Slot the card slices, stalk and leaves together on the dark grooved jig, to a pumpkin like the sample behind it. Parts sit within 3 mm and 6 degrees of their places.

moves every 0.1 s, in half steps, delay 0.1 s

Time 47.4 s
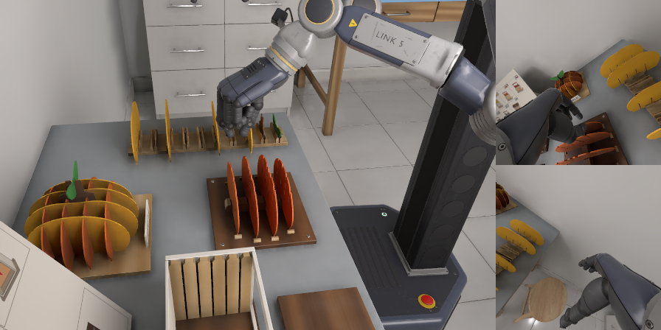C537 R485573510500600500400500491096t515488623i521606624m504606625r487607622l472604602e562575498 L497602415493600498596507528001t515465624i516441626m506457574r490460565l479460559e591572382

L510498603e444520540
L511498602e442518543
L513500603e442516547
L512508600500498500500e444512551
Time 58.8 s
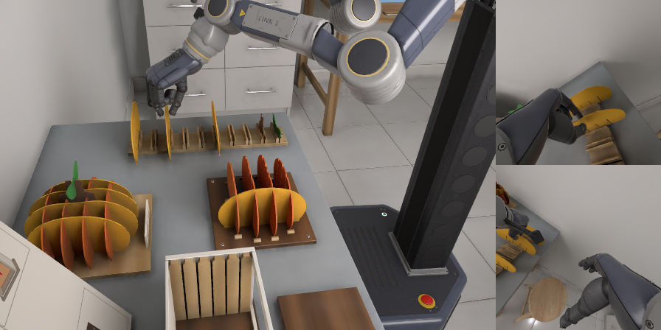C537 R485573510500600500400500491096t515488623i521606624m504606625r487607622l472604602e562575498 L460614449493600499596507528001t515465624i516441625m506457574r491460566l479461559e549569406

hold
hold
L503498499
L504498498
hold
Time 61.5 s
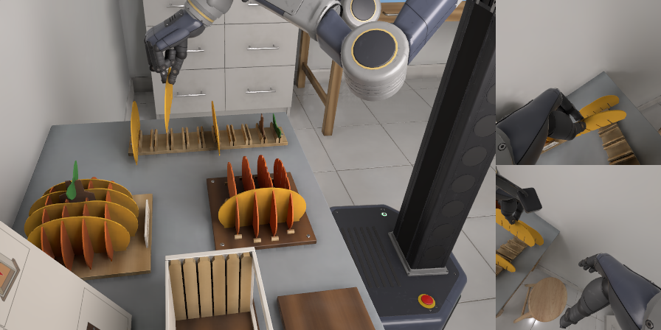C537 R484573510500600500400500491096t515488623i521606624m504606625r487607622l472604602e562575498 L463592445493600499598507518000t515462625i517450625m506456565r490459558l479460553e548564400

L566482424500562500500e591512422
L570492422501564498500e596508432
L569496423501564498500e590498442
L567494425501564498500
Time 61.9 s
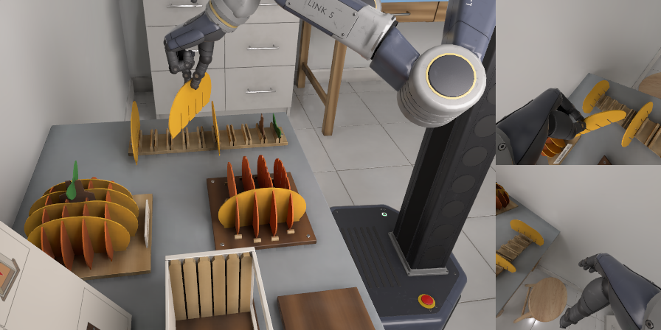C537 R485573510500600500400500491096t515488623i521606624m504606625r487607622l472604602e562575498 L477588429494600502596507473000t515461625i517449625m506456564r490459558l478459553e566565384

L567494425501564498500
L567494422503564499500
L567494422503564499500
L566494424500564500500
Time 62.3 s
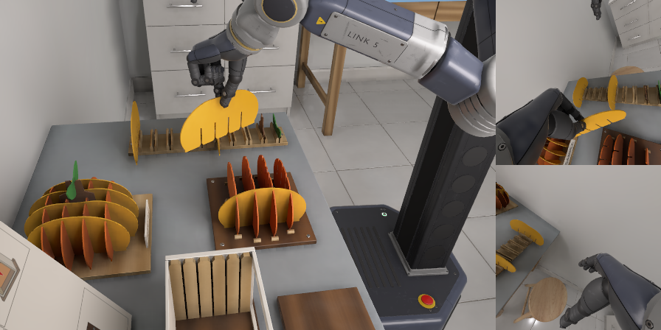C537 R485573510500600500400500491096t515488623i521606624m504606625r487607622l472604602e562575498 L492587412496600505573507432000t515461625i517449625m506456564r490459558l478459553e581563375

L564498427500562500500
L560504432501558498500
L547514448501544498500
L526524472501524498500e500490493
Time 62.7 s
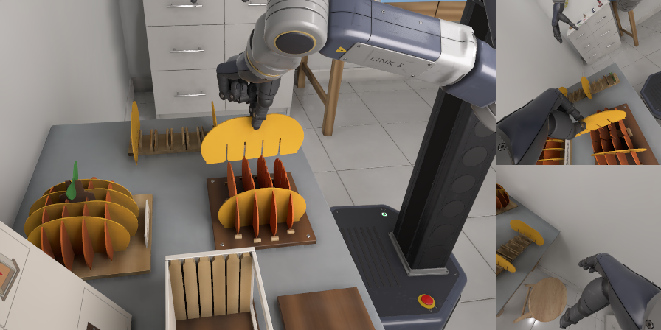C537 R485573510500600500400500491096t515488623i521606624m504606625r487607622l472604602e562575498 L505587396498600507536507407000t515461625i517449625m506456564r490459558l478459553e585559371

L511524491499510497500
L504512498
hold
hold
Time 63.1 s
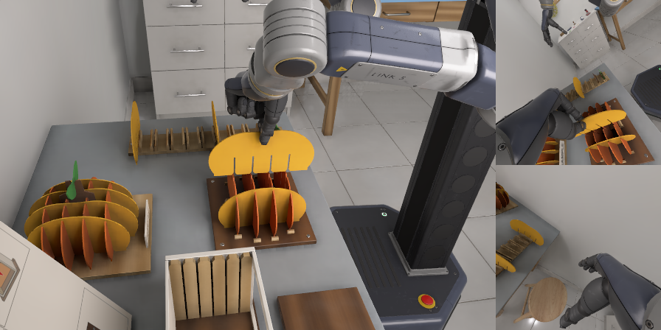C537 R485573510500600500400500491096t515488623i521606624m504606625r487607622l472604602e562575498 L507591393499600507529507405000t515461625i517449625m506456564r490459558l478459553e586558370

hold
hold
hold
L501498506
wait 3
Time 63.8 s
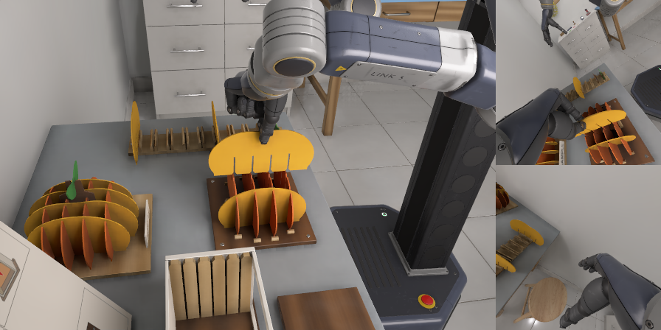C537 R485573510500600500400500491096t515488623i521606624m504606625r487607622l472604602e562575498 L507591394499600507529507405000t515461625i517449625m506456564r490459558l478459553e586558370

L502500504497498501500
L502502504496498499500
L502504504
L502506501
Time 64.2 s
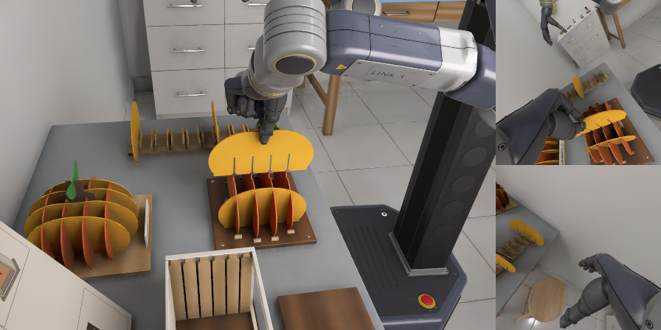C537 R485573510500600500400500491096t515488623i521606624m504606625r487607622l472604602e562575498 L507591394499600505530505405000t515461625i517449625m506456564r490459558l478459553e586558371

L502512501
L503514502
L503518502
L502522501
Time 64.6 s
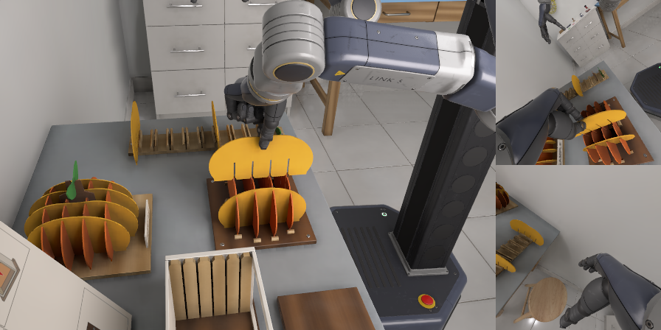C537 R485573510500600500400500491096t515488623i521606624m504606625r487607622l472604602e562575498 L507594394500600505530505405000t515461625i517449625m506456564r490459558l478459553e586559371

L501524503
L502524504
L503524502
L502524501
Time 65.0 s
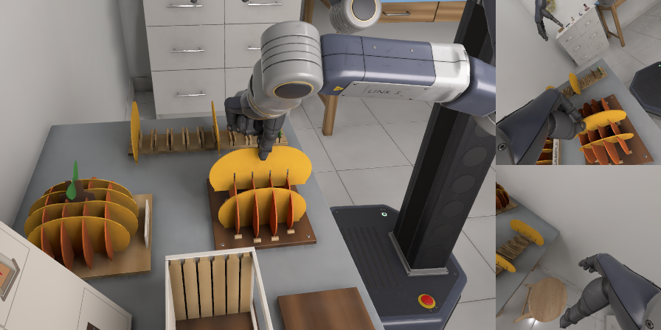C537 R485573510500600500400500491096t515488623i521606624m504606625r487607622l472604602e562575498 L507600394500600505530505405000t515461625i517449625m506456564r490459558l478459553e587562373

L502524501
L501524503
L501524503
L502522504e502502501
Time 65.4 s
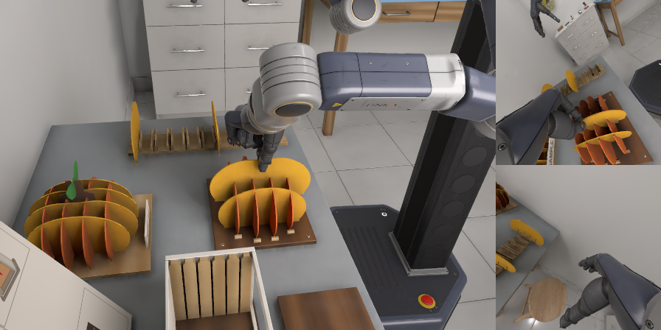C537 R485573510500600500400500491096t515488623i521606624m504606625r487607622l472604602e562575498 L507605394500600505530505405000t515461625i517449625m506456564r490459558l478459553e587564374

L503522502
L502522501
L502520501
L502514501
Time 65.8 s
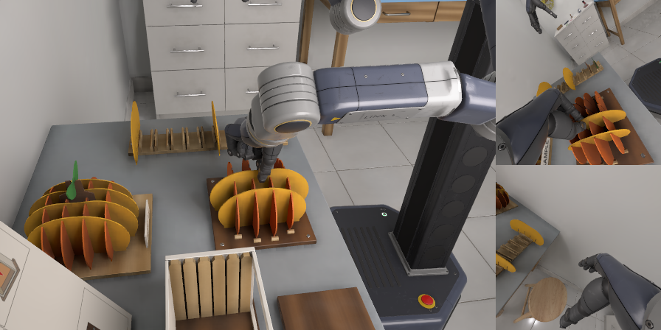C537 R485573510500600500400500491096t515488623i521606624m504606625r487607622l472604602e562575498 L507611394500600505530505405000t515461625i517449625m506456564r490459558l478459553e587565375

L501508503
L502504504
L503502502
hold
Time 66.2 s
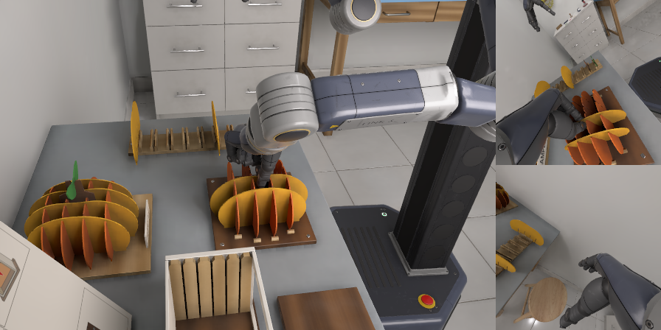C537 R485573510500600500400500491096t515488623i521606624m504606625r487607622l472604602e562575498 L507614394500600505530505405000t515461625i517449625m506456564r490459558l478459553e587566376

hold
Lt501494498i500503499
Lt501500500i500499500
Lt500502500
Lt500503500i499497501
Lt500503500i499495501
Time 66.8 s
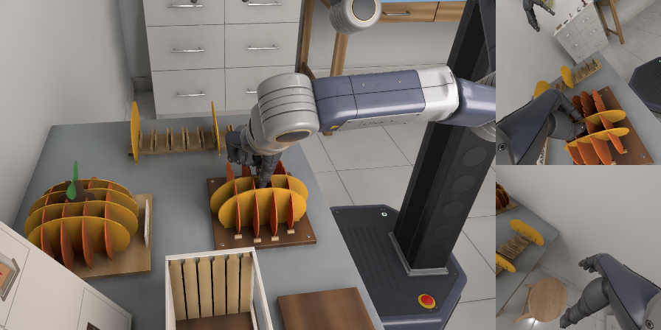C537 R485573510500600500400500491096t515488623i521606624m504606625r487607622l472604602e562575498 L507614394500600505530505405000t514463625i517449625m506456564r490459558l478459553e587566376

Lt500506500i498488501m500501503r500500502l500500502
Lt501503499i499491500m500501506l500501504
Lt500500499i499494499m500500506r500501506
Lm500500506l500500503
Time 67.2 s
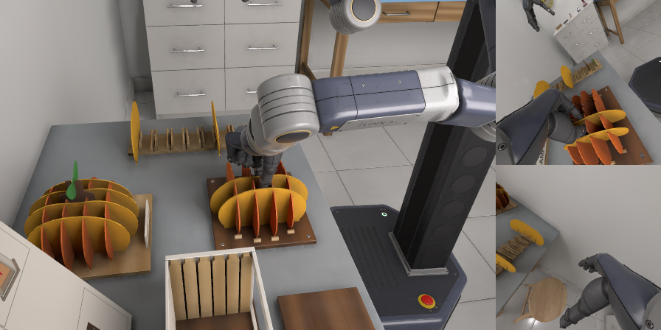C537 R485573510500600500400500491096t515488623i521606624m504606625r487607622l472604602e562575498 L508614394500600505530505405003t515468625i516442627m506457568r490459560l478460555e587566376

Lt500498500m500500502r500501505l501500502
L501488503m500500502r500500502
L501472503m500500502r500500502l501500501
L493454510499494502500l500500501
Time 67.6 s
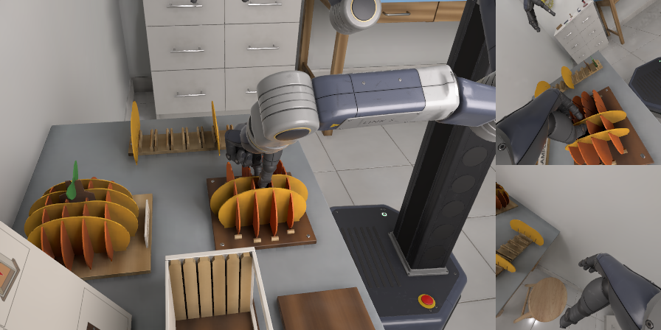C537 R485573510500600500400500491096t515488623i521606624m504606625r487607622l472604602e562575498 L507612394500600505530505405002t515466624i516441625m506456572r490460565l479460558e587566376

L478440522500482500500
L455448538500466500500l500501501e485492497
L431476560500450500500e477504509
L416494574500442500500
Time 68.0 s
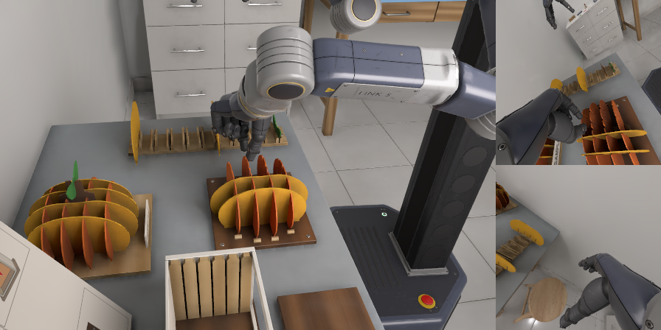C537 R485573510500600500400500491096t515488623i521606624m504606625r487607622l472604602e562575498 L500602400498600505548505412002t515465624i516441625m506456574r490460566l478461559e586564375

L413500576499438502500
L413500576501436503500
L413498576501438503500
L413498576499438504500
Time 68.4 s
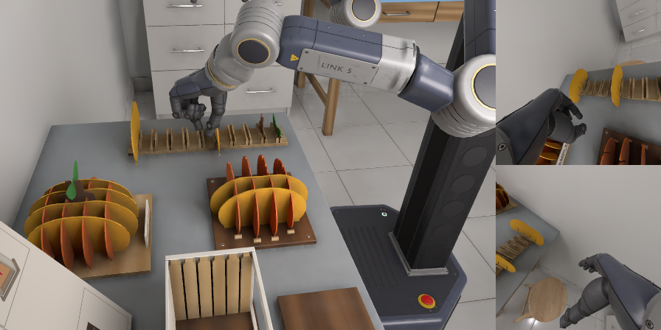C537 R484573510500600500400500491096t515488623i521606624m504606625r487607622l472604602e562575498 L480602416497600504582505443002t515465624i516441625m506456574r490460566l478461559e577567380

L413500576499436504500
L413500576499436502500
L410498577499436502500
L411502575498438503500e399472582
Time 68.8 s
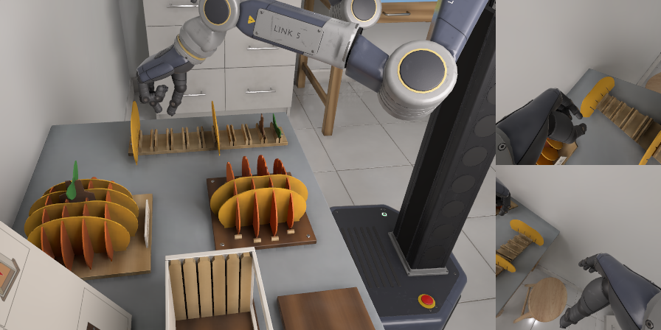C537 R485573510500600500400500491096t515488623i521606624m504606625r487607622l472604602e562575498 L460602432495600502599505487002t515465624i516441625m506456574r490460566l478461559e560566390

L415508573498438503500e400462594
L435522557498450503500
L466546533498474503500
L489554512499490502500
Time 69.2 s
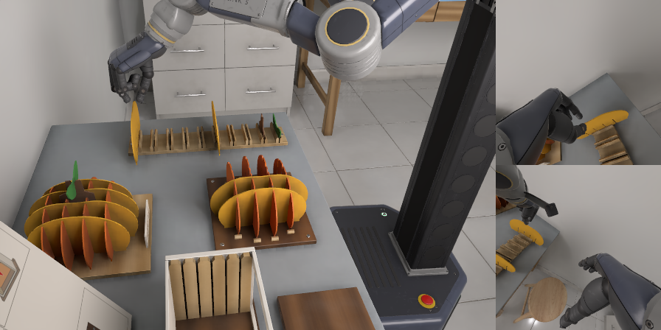C537 R484573510500600500400500491096t515488623i521606624m504606625r487607622l472604602e562575498 L443606446494600499596506526002t515465624i516441625m506456574r490460566l478461559e540560409

L500544500
L502526497
L503512499
hold
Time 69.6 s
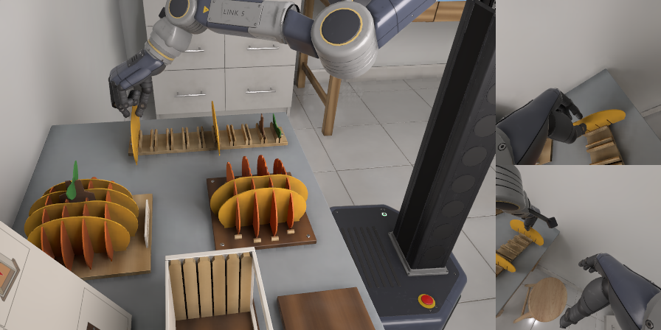C537 R485573510500600500400500491096t515488623i521606624m504606625r487607622l472604602e562575498 L443614447494600499596506529002t515465624i516441625m506456574r490460566l478461559e539561413

hold
hold
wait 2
L504498498
hold
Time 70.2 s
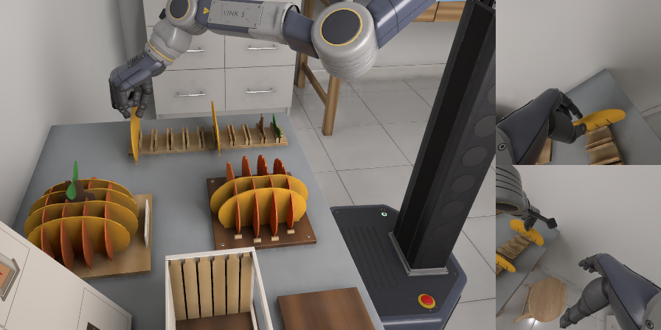C537 R485573510500600500400500491096t515488623i521606624m504606625r487607622l472604602e562575498 L443614447494600499596507529002t515465624i516441625m506456574r490460566l478461559e539561413

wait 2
Lt500495500i500504500
hold
Lt500495500
Lt500495500i500504500
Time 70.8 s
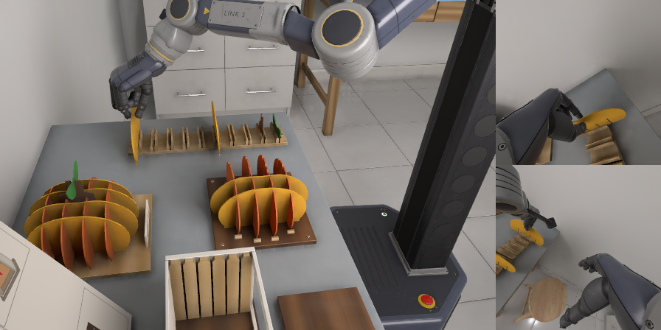C537 R485573510500600500400500491096t515488623i521606624m504606625r487607622l472604602e562575498 L443614446494600499596506529000t515462624i516443625m506456574r490460566l478461559e539561413

Lt500496500i500504500
Lt500498500
Lt501496498i501504498r500500499
Lt501492497i501507497m500500497r500500497l501500497
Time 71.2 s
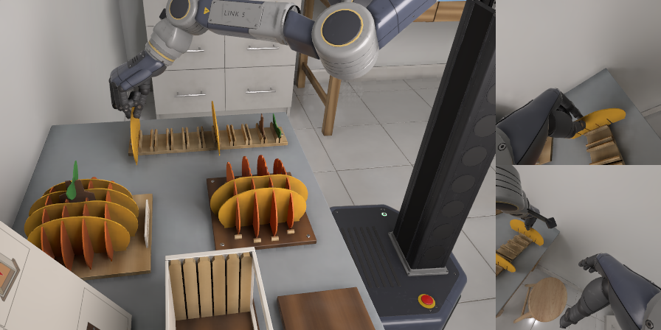C537 R485573510500600500400500491096t515488623i521606624m504606625r487607622l472604602e562575498 L443614446494600499596507529000t515460625i516445626m506456574r490460566l478461559e539561413

Li501506497
Lt500491498i501507498m500500497r500500497
Lm500500497r500500497l501499498
Lt501492498m500500497l501499498
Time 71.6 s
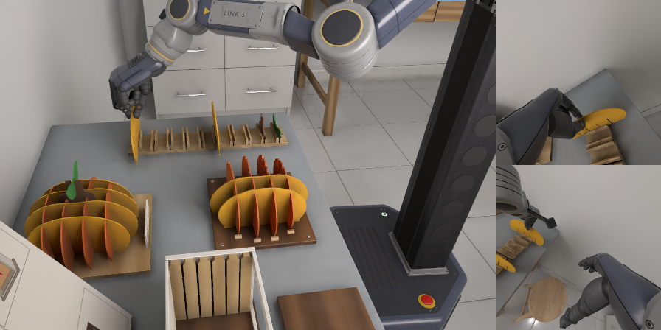C537 R484573510500600500400500491096t515488623i521606624m504606625r487607622l472604602e562575498 L443614446494600499596506529000t515458624i516446625m506456571r490460563l479461557e539561413

L503490502m500500497r500500497l500499498
L503474502
L503452499m500500497r500499498l500500498
L503430499
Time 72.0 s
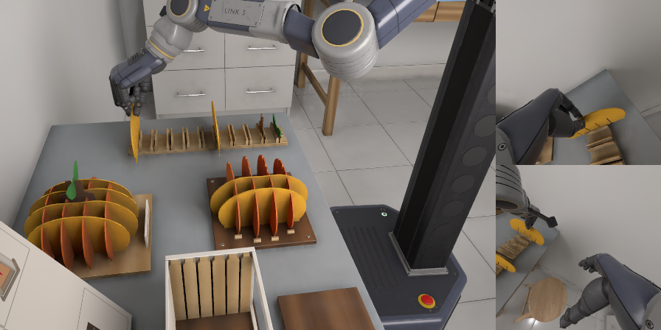C537 R484573510500600500400500491096t515488623i521606624m504606625r487607622l472604602e562575498 L443612447494600499596507529000t515458625i516445626m506456568r490460560l479460554e539561413

L513416492500506500500e495476472
L531406480500520500500m500499498r500499499l500499499e511482447
L555424462500538500500e536502428
L576458445500552500500e567522415
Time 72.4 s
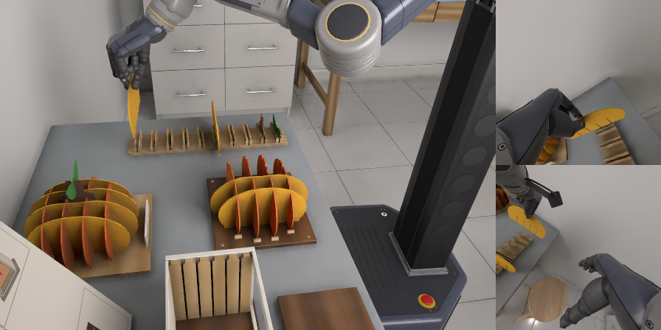C537 R484573510500600500400500491096t515488623i521606624m504606625r487607622l472604602e562575498 L446594445493600499597507522000t515458625i516445626m506456565r490459559l479460553e540557406

L588484437501562498500r500499499
L591492436501564498500
L590494438500564500500
L590494438500566500500
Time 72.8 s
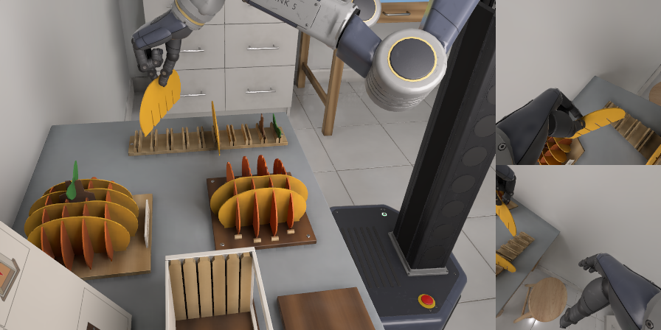C537 R485573510500600500400500491096t515488623i521606624m504606625r487607622l472604602e561575498 L464588431493600502598507479000t515458625i516445626m506455564r490458558l478459552e557563388

L590494438501566498500
L590494438501564498500
L590492438501564498500e550488469
L590492438501564498500e539482471
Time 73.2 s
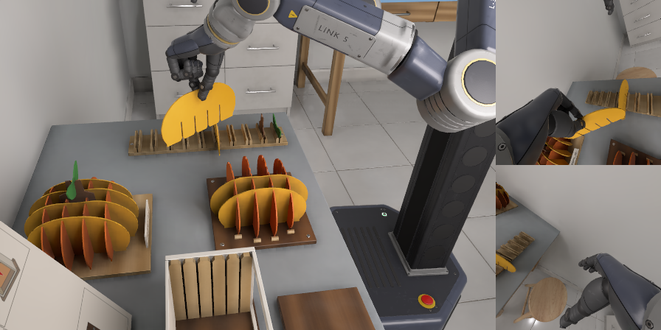C537 R485573510500600500400500491096t515488623i521606624m504606625r487607622l472604602e561575498 L483587417495600505576507436000t515458625i516445626m506455564r490458557l478459552e574565379

L586498440501562498500e530484477
L577506446501558498500e524486482
L558514460501544498500
L534524477499524497500
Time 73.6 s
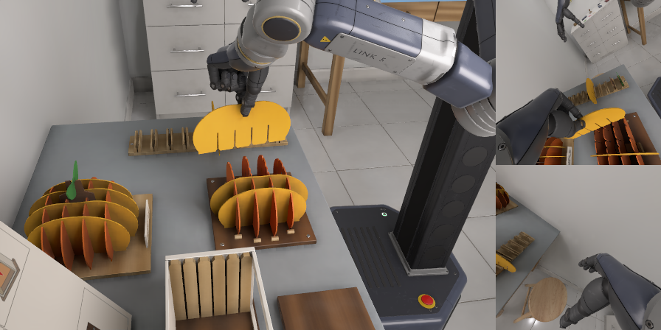C537 R485573510500600500400500491096t515488623i521606624m504606625r487607622l472604602e561575498 L502587404497600507540507408000t515458625i516445626m506455564r490458557l478459552e582562374

L516524491499510497500
L506512499
hold
hold
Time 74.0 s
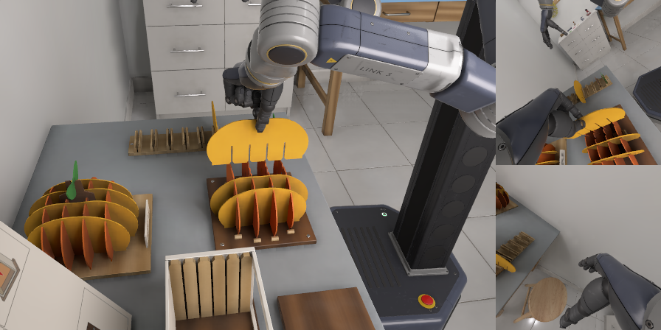C537 R484573510500600500400500491096t515488623i521606624m504606625r487607622l472604602e562575498 L506591401499600507529507405000t515458625i516445626m506455564r490458557l478459552e584563374

hold
hold
L501498503
L499498504
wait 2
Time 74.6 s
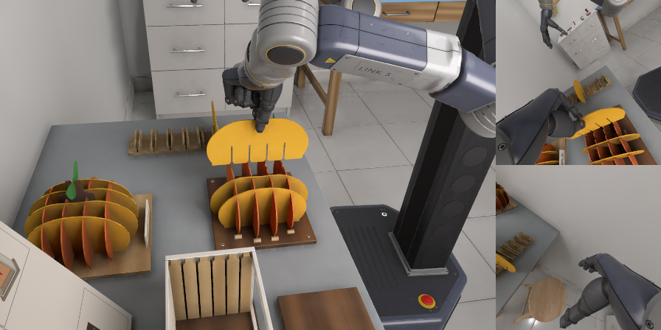C537 R485573510500600500400500491096t515488623i521606624m504606625r487607622l472604602e562575498 L506591401499600507529507405000t515458625i516445626m506455564r490458557l478459552e584563374

hold
L503500499502502501500
L504502498506502502500
L504506498504502501500
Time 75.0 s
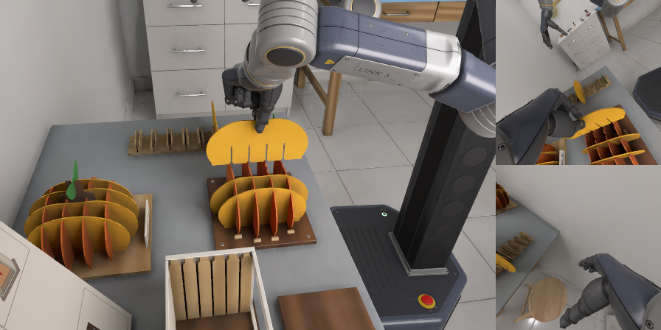C537 R485573510500600500400500491096t515488623i521606624m504606625r487607622l472604602e562575498 L506591401499600508528508404000t515458625i516445626m506455564r490458557l478459552e584563374

L503508499
L501510503
L501512503
L503518502
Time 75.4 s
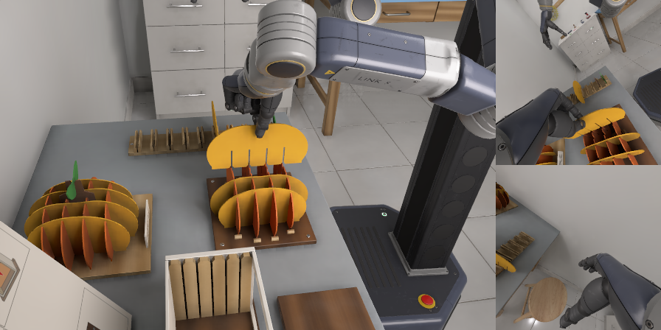C537 R485573510500600500400500491096t515488623i521606624m504606625r487607622l472604602e562575498 L506594401499600510528510404000t515458625i516445626m506455564r490458557l478459552e584564375

L503524502
L502524501
L502524501
L501524503
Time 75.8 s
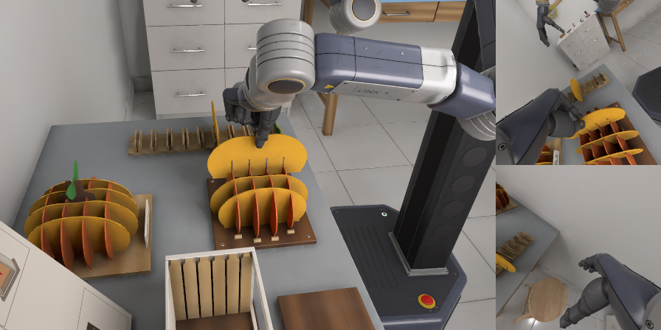C537 R485573510500600500400500491096t515488623i521606624m504606625r487607622l472604602e562575498 L506599400499600510528510404000t515458625i516445626m506455564r490458557l478459552e584565376

L502524504e502502501
L503524502
L502524501
L501524503
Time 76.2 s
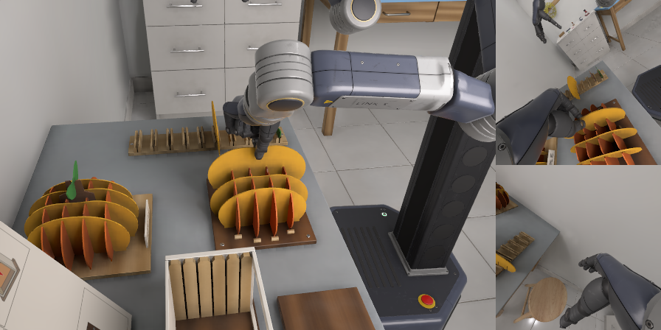C537 R485573510500600500400500491096t515488623i521606624m504606625r487607622l472604602e562575498 L506605400499600510528510404000t515458625i516445626m506455564r490458557l478459552e585567377

L501524503
L502524501
L503524502
L503518502
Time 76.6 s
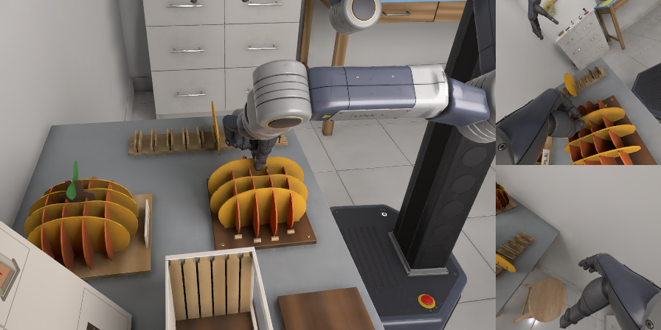C537 R485573510500600500400500491096t515488623i521606624m504606625r487607622l472604602e562575498 L506611401499600510528510404000t515458625i516445626m506455564r490458557l478459552e585568379

L502512501
L501508503
L501506503
hold
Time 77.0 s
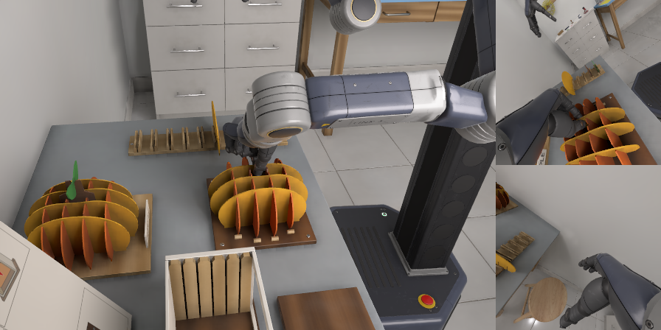C537 R485573510500600500400500491096t515488623i521606624m504606625r487607622l472604602e562575498 L506614401499600510528510404000t515458625i516445626m506455564r490458557l478459552e585570380

hold
L502500501t501495498i501506498
Lt500498499i500502499
Lt500501500i500499500
Lt500502500i500498500
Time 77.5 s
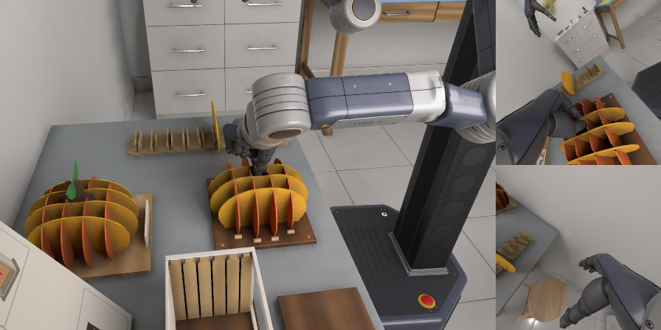C537 R485573510500600500400500491096t515488623i521606624m504606625r487607622l472604602e562575498 L506614401499600510528510404000t515459625i516445626m506455564r490458557l478459552e585570380

Lt500503500i500497500
Lt500504500i499496500
Lt500505500i499496500m500500502r500502503l501502502
Li499498500m500503505r500503504l501502503
Lm500501504r500501506l500501506
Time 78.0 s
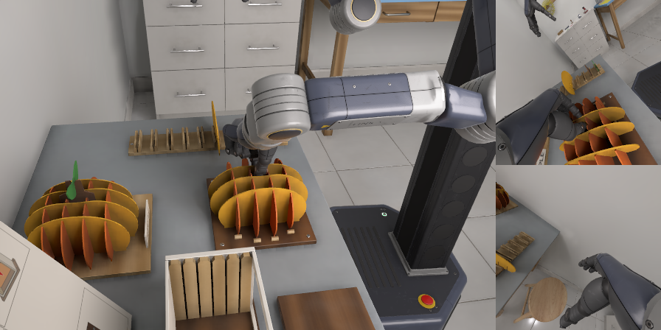C537 R485573510500600500400500491096t515488623i521606624m504606625r487607622l472604602e562575498 L506614400499600510528510404000t515463625i516441626m507455565r490458558l478459552e585570380

Li500501500l500500505
L503494502m500500502r500499503
L503480502m500500502r500500502
L501464503500498500500m500500502r500500502l500500501
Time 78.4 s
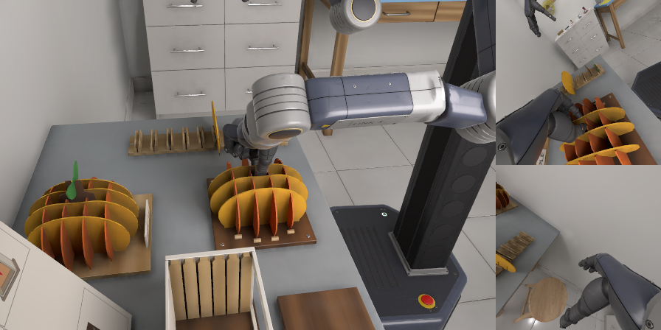C537 R485573510500600500400500491096t515488623i521606624m504606625r487607622l472604602e562575498 L506614401499600510528510404001t515465625i516441626m507456569r490459564l479461558e586570380

L496448517500488500500m500500502
L489442534500474500500m500500502e511500498
L481462553498456499500m500500502
L477486566498444499500m500500502
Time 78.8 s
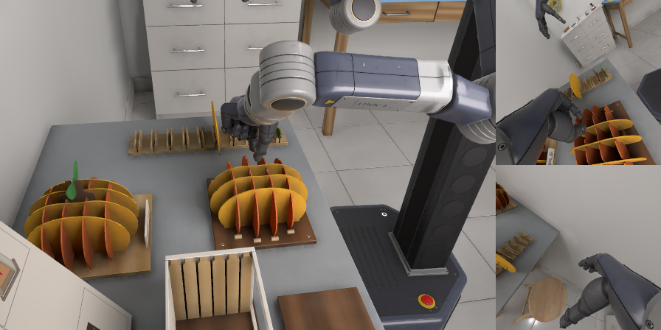C537 R485573510500600500400500491096t515488623i521606624m504606625r487607622l472604602e562575498 L505604404498600509537509408001t515465625i516441626m507457572r490459566l478461559e587569379

L474498574500440500500m500500502
L472498573500438500500
L472498573500438500500
L471500575500438500500
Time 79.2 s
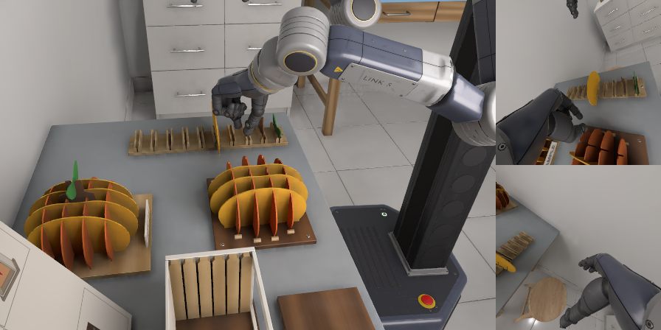C537 R485573510500600500400500491096t515488623i521606624m504606625r487607622l472604602e562575498 L499602419495600507574508433001t515465625i516441626m507457574r490459566l478461559e591577388

L473500576497438501500
L474498574497438501500
L474500574498438499500
L472502573498438499500
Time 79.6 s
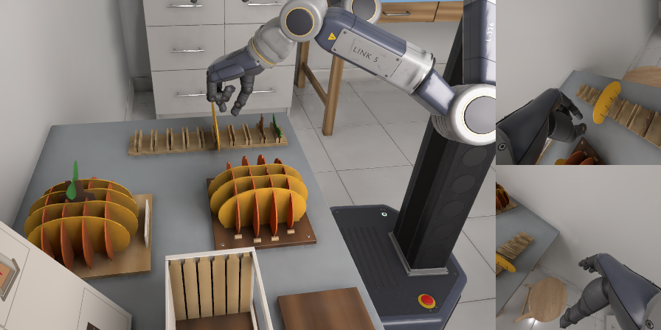C537 R485573510500600500400500491096t515488623i521606624m504606625r487607622l472604602e562575498 L492602435493600503596508474001t515465625i516441626m507457574r490459566l478461559e587584400

L472508573498438499500e421492531
L473514569497442501500
L482532548499458502500
L493550524499478502500
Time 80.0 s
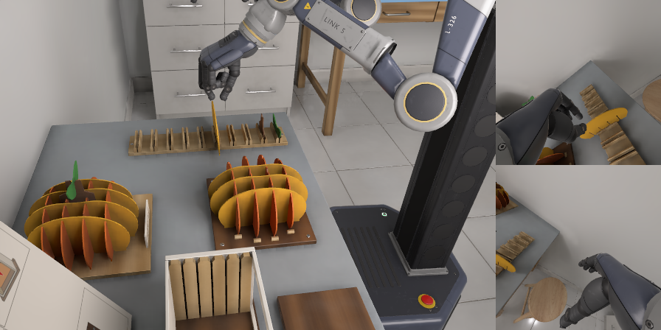C537 R484573510500600500400500491096t515488623i521606624m504606625r487607622l472604602e562575498 L486604450493600499598507519001t515465625i516441626m507457574r490459566l478461559e571583408

L500548507
L503534502
L503518499
hold
